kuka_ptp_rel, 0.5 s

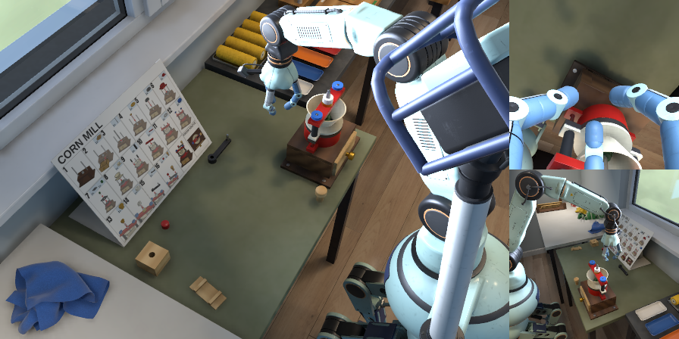R joints 16 16 92 3 62 74, 466 -135 214, 0 -1 -100, -1 -100 1, 34, tips 0 -25 146, 21 12 146, -22 13 147. Torso joints 188. Base. Camera 20 762 1190, 31 -54 -78, -86 -50 0

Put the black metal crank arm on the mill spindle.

PTP_REL {A1 -8.89, A2 15.66, A3 -14.97, A4 -1.79, A5 -0.84, A6 9.63}
GRIP(33.9)
